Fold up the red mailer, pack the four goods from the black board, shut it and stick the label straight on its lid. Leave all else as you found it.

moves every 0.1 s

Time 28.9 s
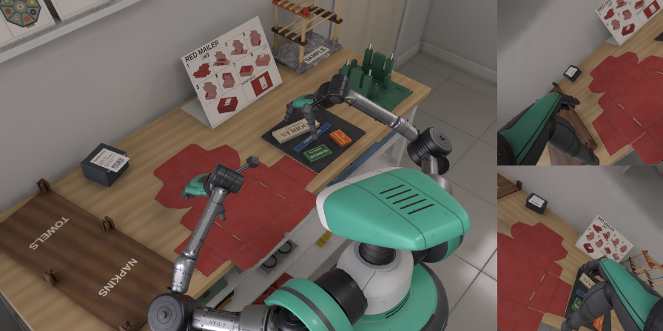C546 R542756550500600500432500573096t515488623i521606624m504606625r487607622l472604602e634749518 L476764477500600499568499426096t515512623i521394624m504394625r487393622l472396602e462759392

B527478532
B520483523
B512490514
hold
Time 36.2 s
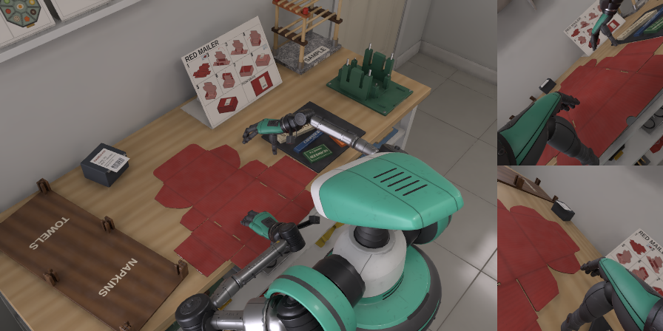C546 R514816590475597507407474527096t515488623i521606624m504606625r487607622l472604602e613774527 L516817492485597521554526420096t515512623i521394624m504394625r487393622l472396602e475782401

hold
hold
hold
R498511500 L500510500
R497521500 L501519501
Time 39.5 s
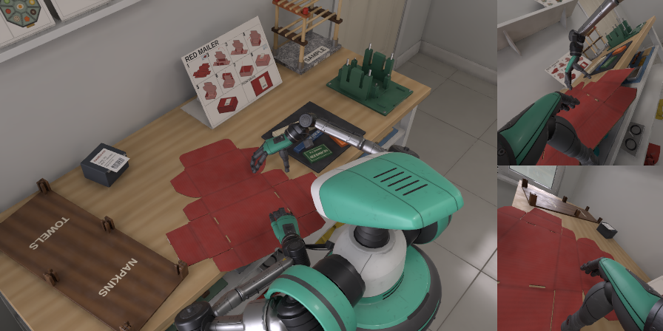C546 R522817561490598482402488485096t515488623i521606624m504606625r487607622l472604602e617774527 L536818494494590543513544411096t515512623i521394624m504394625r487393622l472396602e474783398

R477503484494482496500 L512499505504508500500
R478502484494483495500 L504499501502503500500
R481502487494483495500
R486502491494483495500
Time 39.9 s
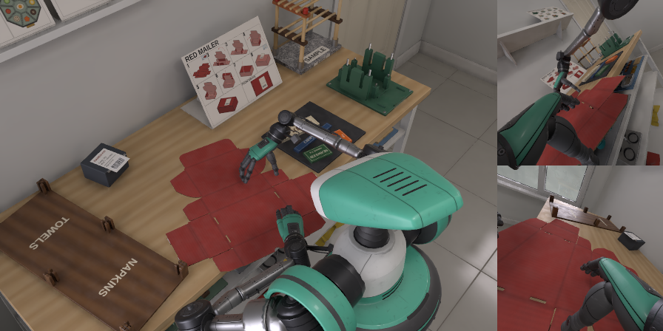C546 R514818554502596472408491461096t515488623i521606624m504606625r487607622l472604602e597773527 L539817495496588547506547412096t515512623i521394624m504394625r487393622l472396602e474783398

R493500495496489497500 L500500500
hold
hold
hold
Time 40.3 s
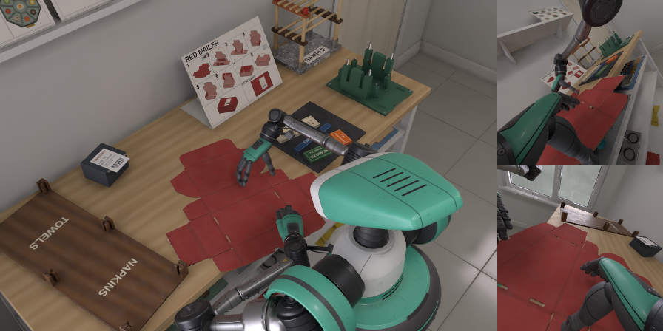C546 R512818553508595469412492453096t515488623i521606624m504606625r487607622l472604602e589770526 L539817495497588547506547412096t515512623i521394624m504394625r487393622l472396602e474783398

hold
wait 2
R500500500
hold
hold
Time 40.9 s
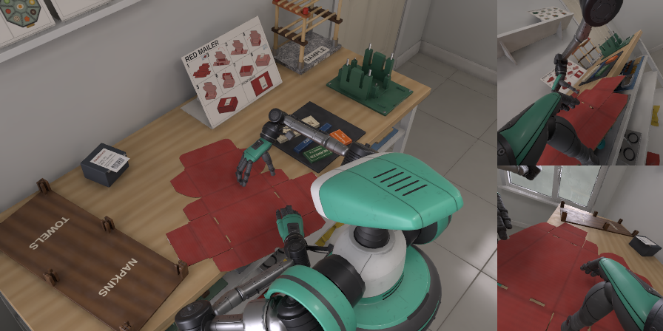C546 R512818553508595469412492453096t515488623i521606624m504606625r487607622l472604602e589770526 L539817495497588547506547412096t515512623i521394624m504394625r487393622l472396602e474783398

hold
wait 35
R499510498 L498512505
R498519497 L496522512
R498522497 L491519520
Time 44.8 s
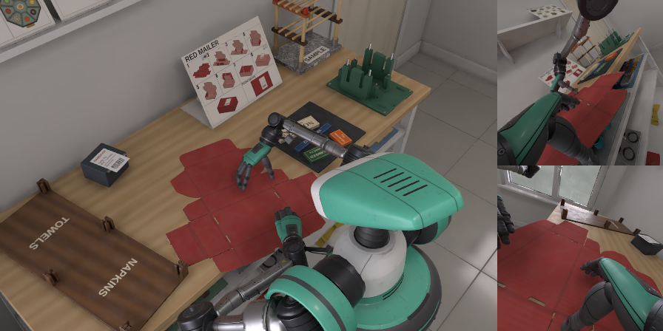C546 R511823552508595469412492453096t515488623i521606624m504606625r487607622l472604602e588771525 L538823499497588547506547412096t515512623i521394624m504394625r487393622l472396602e475785399

R499517499 L487506524500499500500e501496512
R500509500 L490493518
R502508500 L494483509
Rt501505502 L496469508t499492503
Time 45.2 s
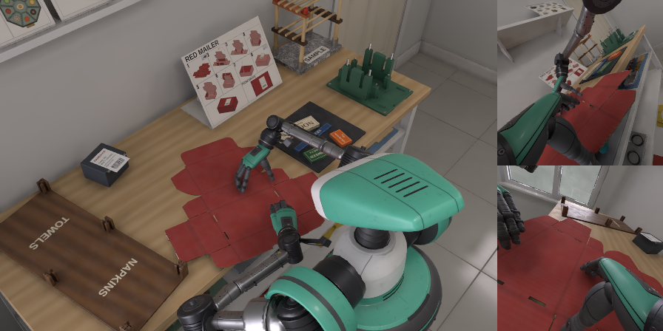C546 R511825552508595470412493453096t514484621i521606624m504607625r487607622l472604602e586772524 L535819504496588546507547412096t516520620i521394624m504394625r487393622l472396602e475783402

Rt501506502 L495458510t499490504e491480510
Rt501507502 L492450514t498487504e490474514
Rt501507502 L490446518t498485505e491471516
Rt502508503 L488446522t497483505e492471517
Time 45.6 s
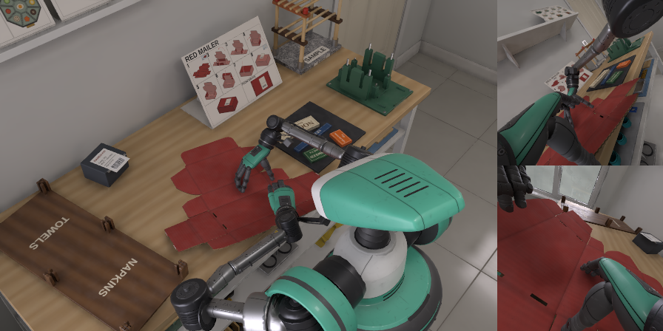C546 R511825552508595471412493453096t514484621i521606624m504607625r487607621l472604602e586771524 L532799509496588546507547412096t516518621i521394624m504394625r487393622l472396602e472773407

Rt502509503 L485448527t497484505e494471517
Rt502509503 L482452531t497486504e497472517
Rt502510503 L481455534t498489503e499472517
Rt502510503m500498501 L478460538e502474518
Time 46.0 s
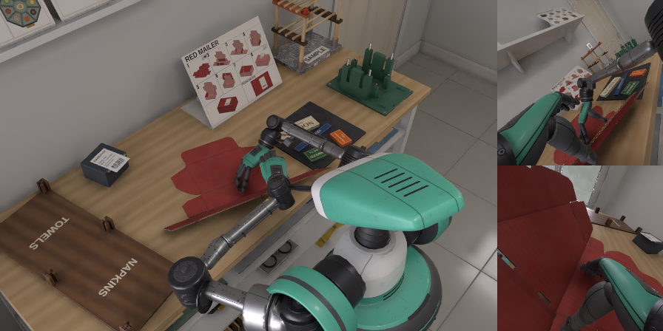C546 R511825552508595471412493453096t515485622i521606624m504607625r488607621l472604602e586771524 L526780522496589546506546412096t514506625i521394624m504394625r487393622l472396602e470761415

L476464541t500495501e504477518
Rt502511503r500499500 L475470544501500499500t500498500e507479519
Rt502511503 L477477539t500501500
Rt502512503m500497500 L494494509t500503499
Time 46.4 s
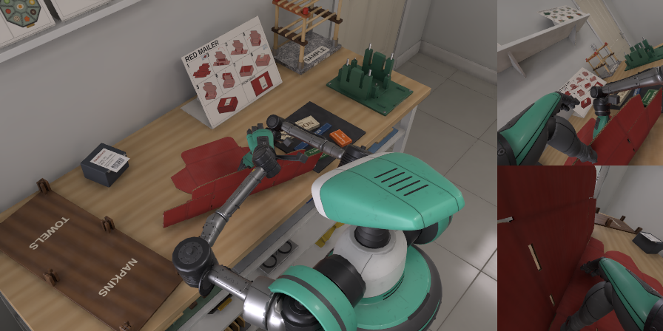C546 R511825552508595471412493452096t515486622i521606624m504608625r488607621l472604602e586771524 L517769538497589546507546412096t515506625i521394624m504394625r487393622l472396602e473752423

L514512476t500504499
Rt501511503 L524526459t500504499
Rt501510503m499497501 L523533458t500503499e493521480
Rt501509502 L522539462t500502499
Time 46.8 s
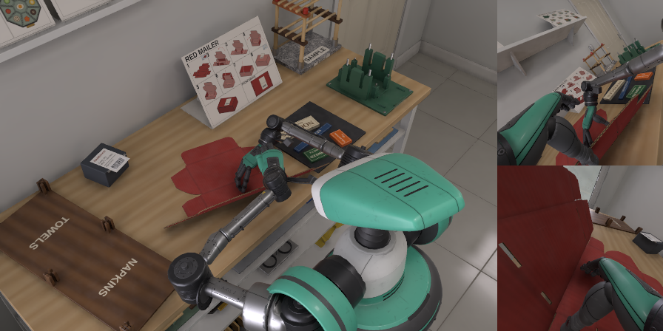C546 R511825552508595471412493452096t515485622i521606624m504607625r488607621l472604602e586771524 L525780522497588547507548412096t515511623i521394624m504394625r487393622l472396602e470759416

L520543466t500501499
Rt501509502 L517546471499500500500
R502506499t500508502 L512548474499499501500e503526483
R504498502497503501500t500507501m499497500 L495543475499492501500t501500500e502523480
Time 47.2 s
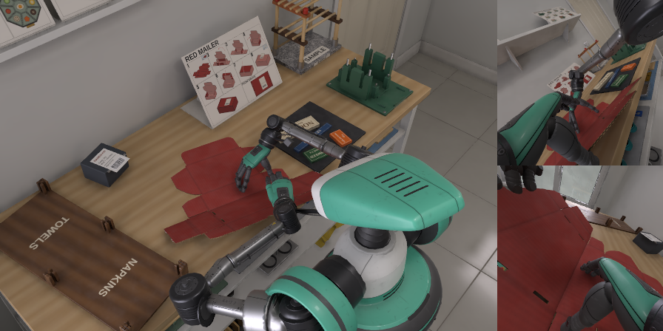C546 R512825552509595470412493453096t515487622i521606624m504607625r488607621l472604602e586771525 L531798509495588547508547412096t516512622i521394624m504394625r488393622l472396602e471770409

R507488505496506501500t500506501 L476537475500485500500t500498501e501521475
R508480508494511503500m500499500 L467533475501481500500t500497501e501519473
R509476508493516503500t500497500m500502500 L466532474501480500500t500500501e503517474
R511476508492518503500 L467531474500480501500t500501500e504516476
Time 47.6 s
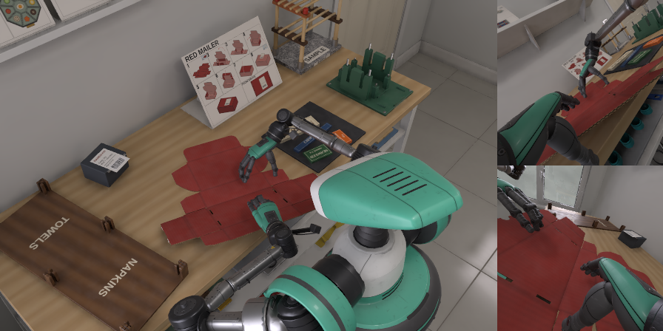C546 R514817555500592462406487470096t515490623i521606624m504605626r488607621l472604602e595773527 L517812499483588545532548418096t515511623i521394624m504394625r487393622l472396602e471778398

R512477509491518503500t500497500e533502505 L469532475500481501500e505515479
R513480512491518503500t500498500 L482531482502487501500e506514485
R514483514492518503500 L495530489503495502500e507513490
R515486516492518503500 L502530494502499502500e507511494
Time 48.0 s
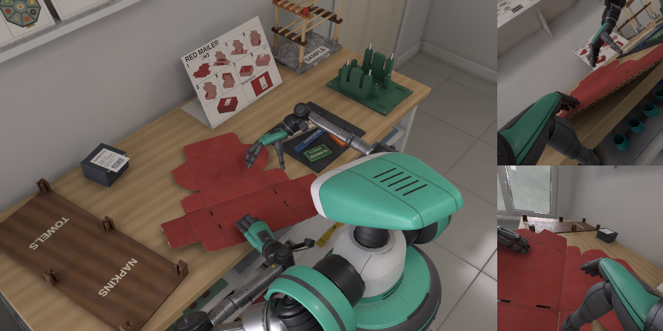C546 R520808560485587453402481497096t515487623i521606624m504606625r488607621l472604602e608773528 L511824493475586545542551425096t516512623i521394624m504394625r487393622l472396602e474784391

R517488516491518502500 L503529495e506509497
R518490517491518502500 L502525498
R519493518492518503500 L501522499
R519495519492519503500 L500515499
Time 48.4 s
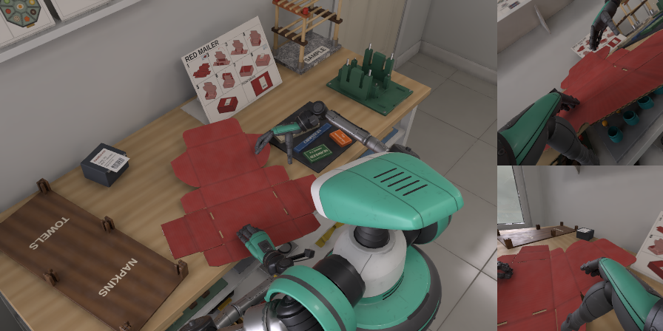C546 R527804567469580449405479525096t515488623i521606624m504606625r488607621l472604602e620774527 L511834492474585545542552426096t516512623i521393624m504392625r487393622l472396602e476788390

R519496519492518502500 L500509499
R519497519492518502500 L500507500
R518497519492518503500 Li500503501m500504501
R518498519492518503500
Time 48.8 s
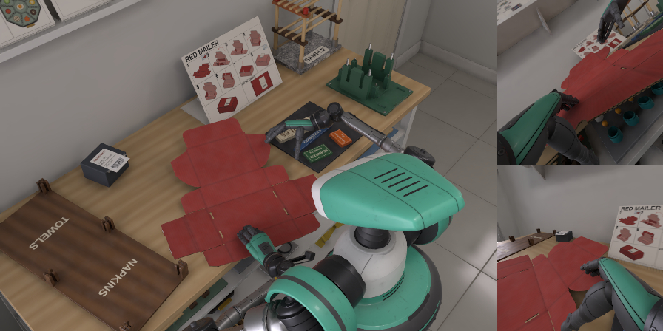C546 R534802575453573450416480551096t515488623i521606624m504606625r488607621l472604602e630773524 L511834492474585546542553426096t516512623i521391623m504390624r487393621l472396602e477788390

R517499520492518502500 L499505500i500505502m501505502
R514501521492518502500 Lm501506502
R510505521492518502500 Li500506502
R502511519492518503500e507499497 Lm500507502r500501500
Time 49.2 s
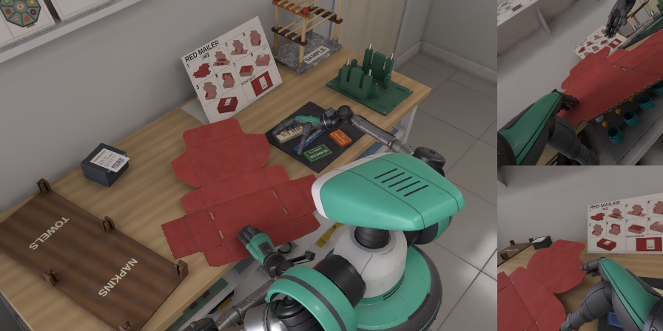C546 R539803583438565457433485573096t515488623i521606624m504606625r488607621l472604602e637772522 L511834492474584547542554427096t515512623i521392623m504391624r487393621l472396602e477789390

R494516516492518502500 Li501506502m500508502
R488518512492518502500 Li501506502
R484519507492518502500 Li501506502m501508502
R483519505492518503500 Li500507502
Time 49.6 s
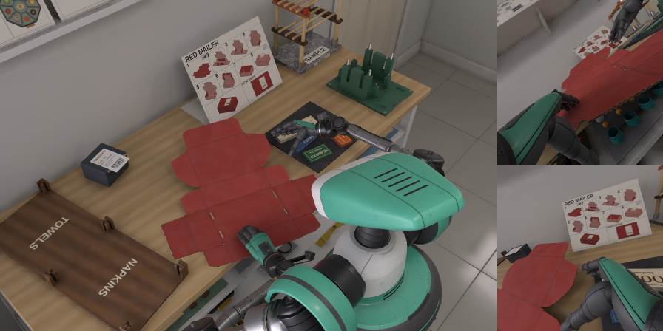C546 R533810588426558467455494589096t515488623i521606624m504606625r488607621l472604602e637773522 L511834492474584547542554427096t515512623i521393624m504392625r487394621l472396602e477788390

R483518505492519502500 Lm500509502
R486514504493518502500 Lm500509502
R491510502494516502500 Li500507502
R495506501495511502500 Lm500509502
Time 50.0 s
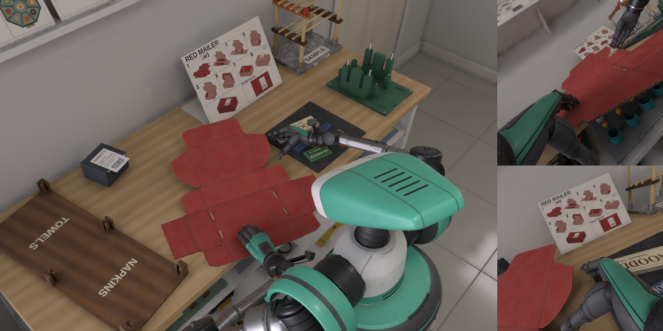C546 R528815590418553481478501597096t515488623i521606624m504606625r488607621l474605602e637771523 L511834492474584547542554427096t516512623i521393624m504392625r487394621l472396602e477788390

Li500507502m500510502
Rl497499501 Li500508502
Li500509503
Rl496499501 Li500510503
Rl495499501 Li500511503m501510502
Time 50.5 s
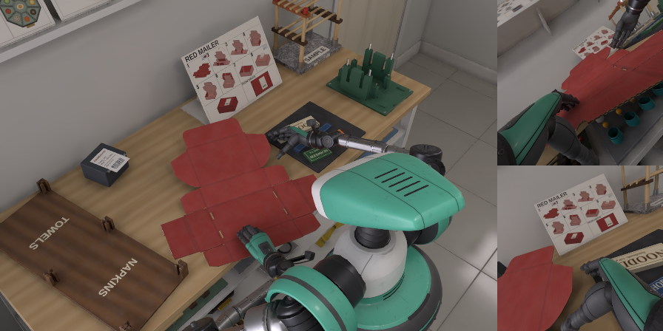C546 R528815590417553482480502598096t515488623i521606624m504606625r488607621l474605602e637770524 L511834492474584547542554427096t516512623i521395624m504393625r487394621l472396602e477788390

Li500512503m501511502
Rl494498501 Li500512503
Li500513503
Rl494498501 Li500514503
Rl493500500
Rl493501500
Rl494497502
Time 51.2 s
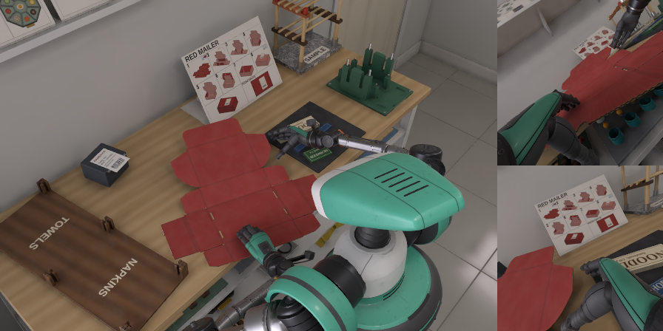C546 R528815590417553482480501598096t515488623i521606624m504606625r488607621l473606601e637770524 L511834492473584547542554427096t516512623i521396624m504394625r487394621l472396602e477788390

Rl493501500
Rl493499501
Rl493499501 Li499512503
Rl493497502 Lm500509501
Rl493496502
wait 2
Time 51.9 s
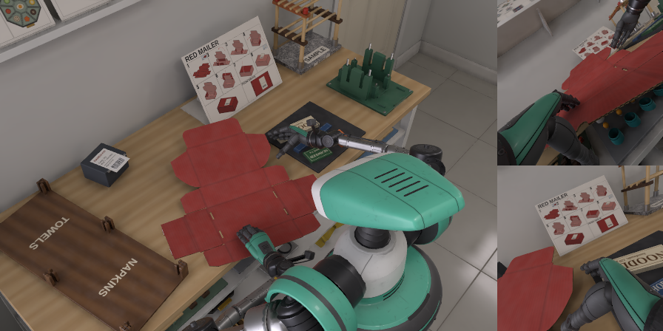C546 R528815590417553482480501598096t515488623i521606624m504606625r488607621l472604602e637770524 L511834493474584547541554427096t516512623i521396625m504394625r487394621l472396602e477788390

Rl493499500 Lm500508502
hold
Rl494494503
Rl495493504 Lm500508501
Rl495491505
Rl495491505
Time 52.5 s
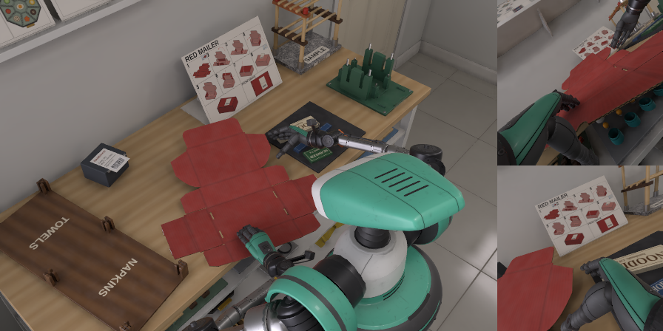C546 R528815591417553483480501598096t515488623i521606624m504606625r488607621l472603602e637770524 L511834492474584547541554427096t516512623i521396625m504394625r487394621l472396602e477788390

Rl494493503 Li500513503
Rl494492504
Rl494491504
hold
Rl494491503
Rl494492503 Lm501507501
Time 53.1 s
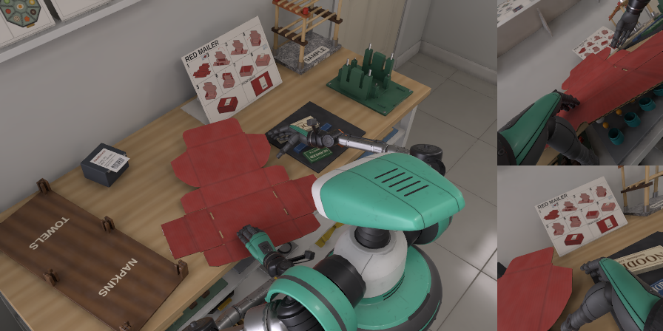C546 R528814591417553483480500598096t515488623i521606624m504606625r488607621l473598605e637769524 L511834492474584547541554427096t516512623i521396625m504394625r487394621l472396602e477788390

hold
Rl493497501
hold
Rl495500500
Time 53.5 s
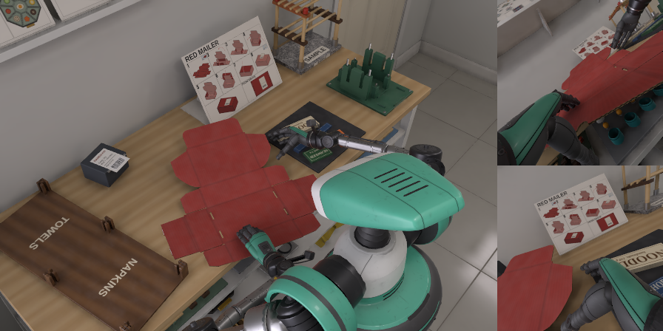C546 R528816590417553482480502598096t515487623i521606624m504606625r488607621l468591608e637770524 L511834492474584547542554427096t516512623i521396625m504394625r487394621l472396602e477788390

Rl501510497
Rl502512496
Rl502507497
Rl501505497
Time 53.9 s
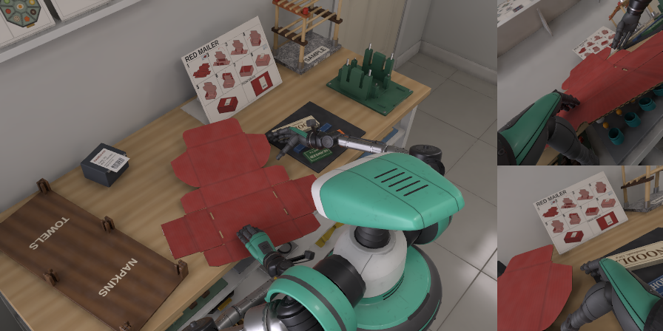C546 R528816590417553481480503598096t515488623i521606624m504606625r488607621l469601604e637770524 L511834492474584547542554427096t516512623i521396625m504394625r487394621l472396602e477788390

Rl503504497
Rl502503499 Lm500506502
Rl502502499
hold
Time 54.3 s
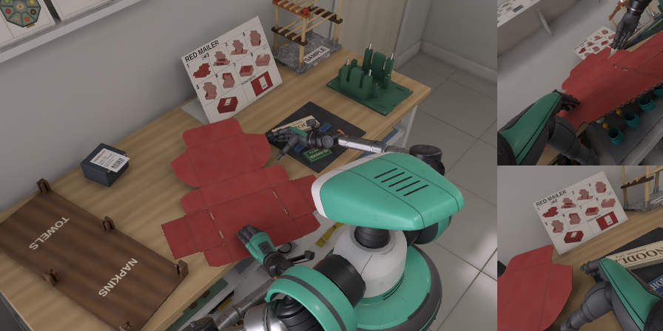C546 R528816590417553481480503598096t515488623i521606624m504606625r488607621l472604602e637770524 L511834492474584547542554427096t516512623i521396625m504394626r487394621l472396602e477788390

Lm500506501
hold
Rl500499500
hold
hold
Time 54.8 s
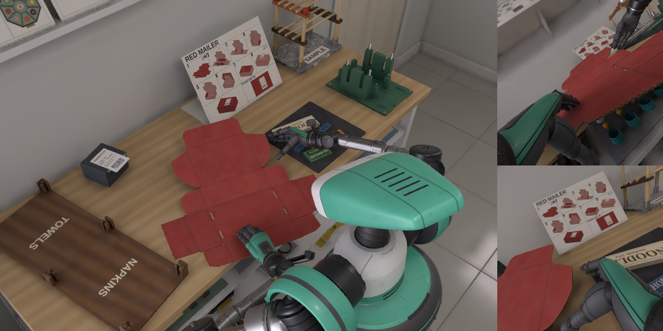C546 R528816590417553481480503598096t515488623i521606624m504606625r488607621l472604602e637770524 L511834492474584547542554427096t516512623i521396625m504394625r487394621l472396602e477788390

hold
Rl500501500
R497500500 L500507498 B500500499
R495500499 L498507497m501506501 B500500497
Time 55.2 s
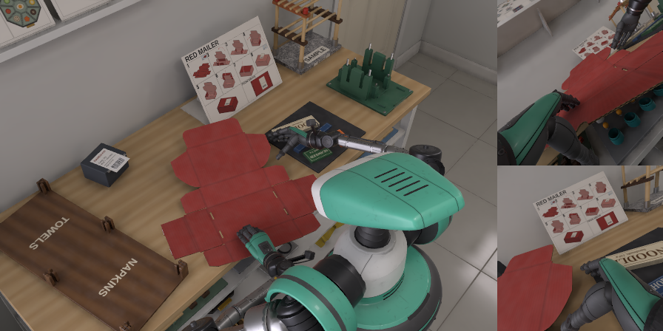C546 R528816590417552481480503598096t515488623i521606624m504606625r488607621l472605602e636770524 L511834492474584547541554427096t516512623i521396625m504394625r487394621l472396602e477788390

R492501499500499500500 L497507496497499498500 B499500494
R490501498500498500500 L496507495497498499500 B499501492
R487500498500498500500 L495507495497498499500 B499501490
R484500497500498500500 L493507494497498498500 B499501487
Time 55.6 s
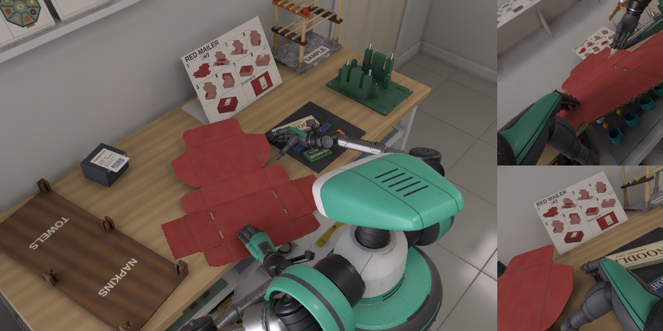C546 R528816590417552481480503598096t515488623i521606624m504606625r488607621l472605602e636772522 L511834493473584547541554427096t516512623i521396625m504394625r487394621l472396602e476788391

R481501497500497500500 L492507493497497498500m500505501 B499501485
R480501496500497500500 L492507492496497499500 B499501484
R477500496500497500500e484503504 L491507492496497499500 B498501482
R476500496500496499500 L489507491497496498500 B498501480
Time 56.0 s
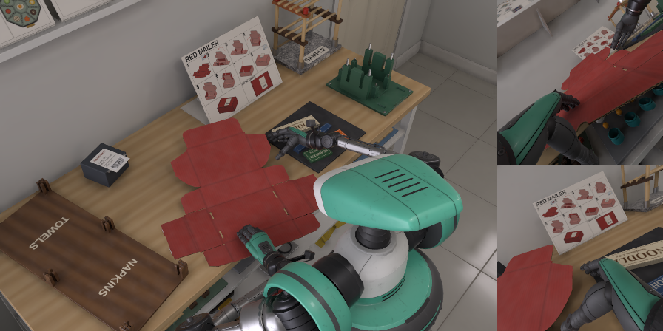C546 R528816590417552481480503598096t515488623i521606624m504606625r488607621l472605602e635774520 L511834493474584547541554427096t516512623i521396625m504394625r487394621l472396602e474788392

R474500495500496500500 L489507490497496498500e497497495 B498501479
R473500495500496500500 L488507490497496498500e496496495 B498501478
R472502495500496500500 L488507490497495499500 B498501477
R471500495500495500500 L488507490497495499500m501505501 B498501476
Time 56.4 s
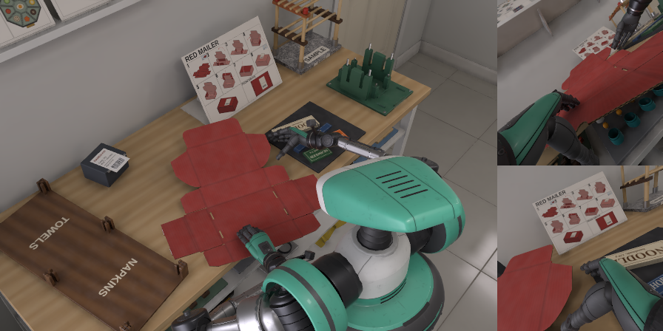C546 R528816590417552481480503598096t515488623i521606624m504606625r488607621l472605602e633777517 L511834493473584547542554427096t516512623i521396625m504394625r487394621l472396602e472787396

R470500495500495500500 L487507490497495499500 B497502476
R469500495500495500500 L487507490496496498500 B497502475
R469500494500496499500 L487507489496496498500 B498501475
R470500494500496499500 L487507489497495499500 B498501475
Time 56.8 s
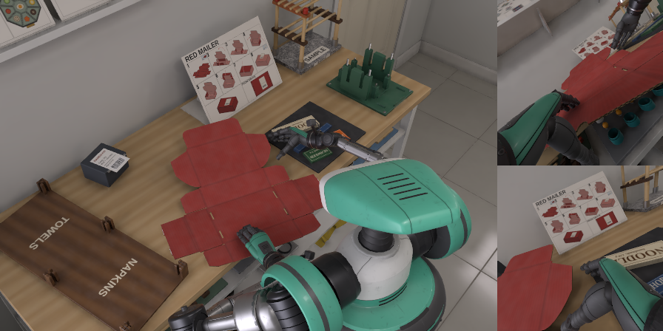C546 R528816590417553482480503598096t515488623i521606624m504606625r488607621l472605602e630779513 L511834492474584547542554427096t516512623i521396625m504394625r487394621l472396602e470786398

R470501495500496500500 L488507490497495499500 B498502476
R471501495500495500500 L489507490497496498500m501504501e496496494 B498502476
R471500495500495500500 L488507490496496498500i501513503 B498501477
R474501496500496500500 L489507491496496499500 B498501478
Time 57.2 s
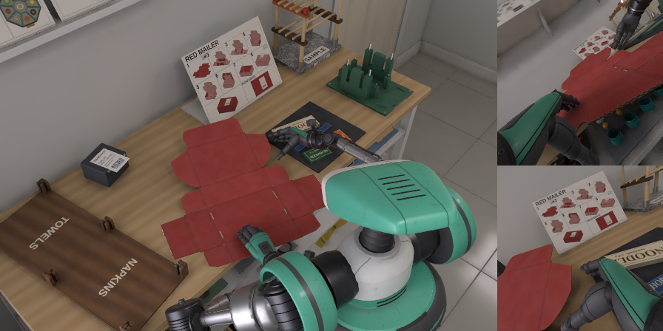C546 R528816590417553481480504598096t515488623i521606624m504606625r488607621l472605602e626779510 L511834492474584547542554427096t516512623i521396625m504394625r487394621l472396602e467785402

R475500496500497500500 L490507492496497499500 B498501480
R477501497500497500500 L491507493497497499500 B498501481
R478501496500497500500 L492507493497497499500 B498501482
R481501497500497500500 L493507494497498498500 B498501484
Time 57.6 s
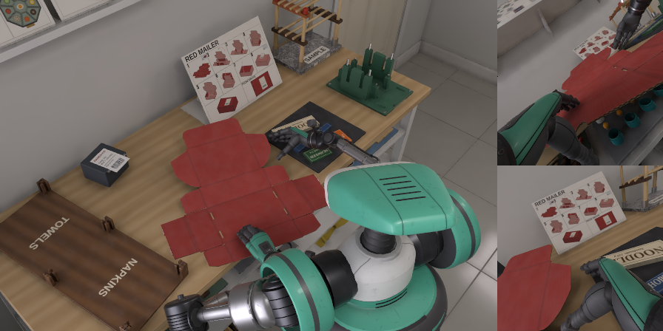C546 R529816590417552482481503598096t515488623i521606624m504606625r488607621l472605602e622779507 L511834493473584548542554427096t516512623i520396625m504394625r487394621l472396602e466784405

R483500498500497500500 L494507494496498498500m502504501 B499501486
R486500498500498500500 L495507495 B499501488
R489501499 L496507496496499499500 B499501490
R491501499500499499500 L498507497 B499500492
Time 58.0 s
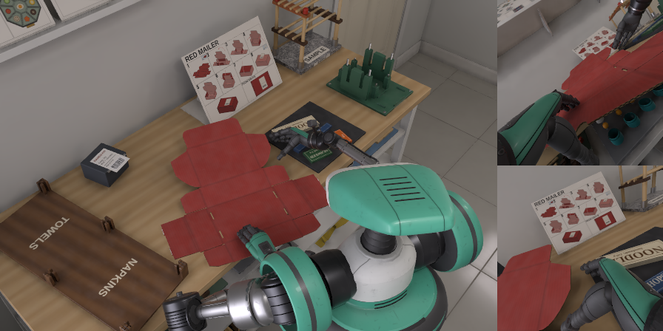C546 R529816590417552482481503598096t515488623i521606624m504606625r488607621l472605602e619778505 L511834493474584547542554427096t516512623i521396625m504394625r487394621l472396602e465784406

R494500500 L499507497 B500500495
R497501501500499500500 Li502513503 B500500497
R498501501
hold
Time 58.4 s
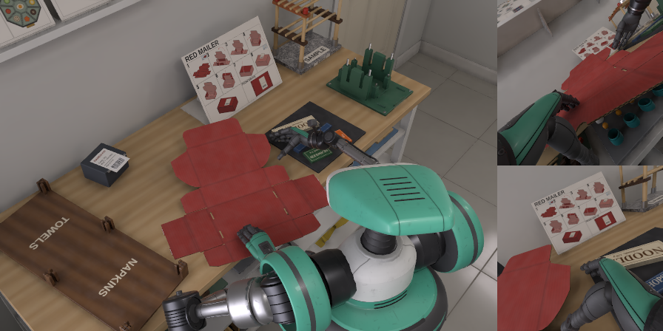C546 R529816590417553482481503598096t515488623i521606624m504606625r488607621l472605602e618778505 L511834493474584547541554427096t516512623i520396624m504394625r487394621l472396602e465784407

hold
hold
R500501501 L500500501500500500500
hold
Li501512503
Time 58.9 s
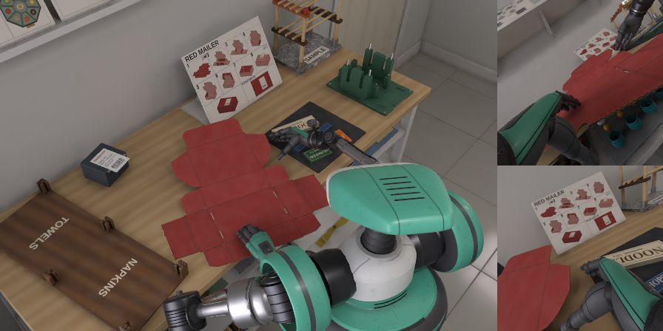C546 R529816591417553482481503598096t515488623i521606624m504606625r488607621l472605602e618778505 L511833493473583549542556428096t516512623i522400626m505397626r487394621l472396602e465784407

Lm500501500
Lm499500500
R500500500 Li500509502m499499500
Li500508501
Lm500498500
Lm500498499
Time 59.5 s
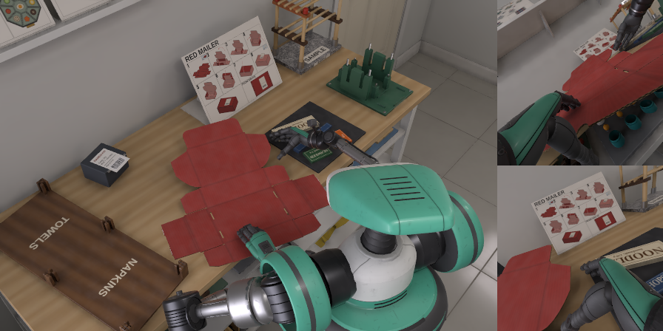C546 R529816590417553482481503598096t515488623i521606624m504606625r488607621l472605602e618778505 L511833493473583549541555428096t516512623i521400625m504395626r487394621l472396602e465784407

hold
Li500509502
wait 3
R486501491500504500500
R471502480500509500500e507508496
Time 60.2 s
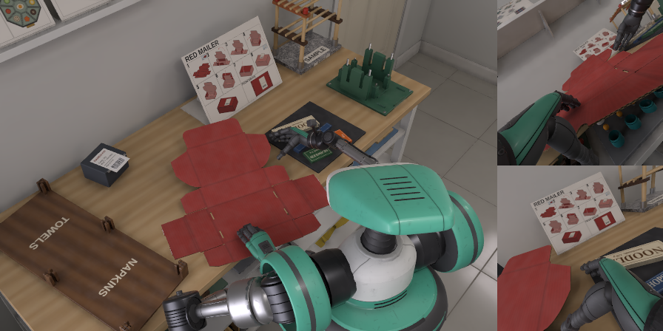C546 R527816590417553484483503599096t515488623i521606624m504606625r488607621l472605602e619778504 L511833493473583548541555428096t516512623i521400625m504394625r487394621l472396602e465784407

R462501474500508500500e501509495
R462498475e490506496
R472498481500501501500e490504497
R487497489
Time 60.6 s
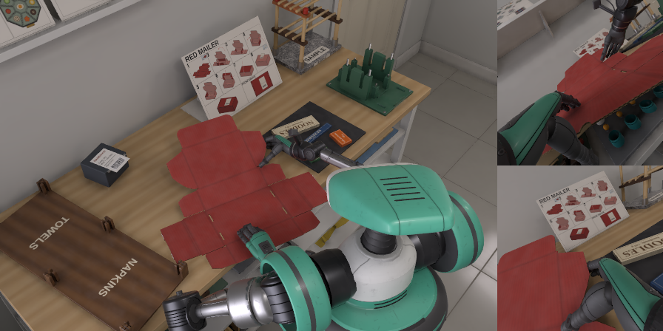C546 R513816580416553490490503599096t515488623i521607624m504606625r488607621l472605602e617781503 L511833493473583549541555428096t516512623i521400626m504394625r487394621l472396602e465784407

R498499495 L498500498497503499500
L496496497496508499500
L492494498496508499500
Ri500499501 L488497500
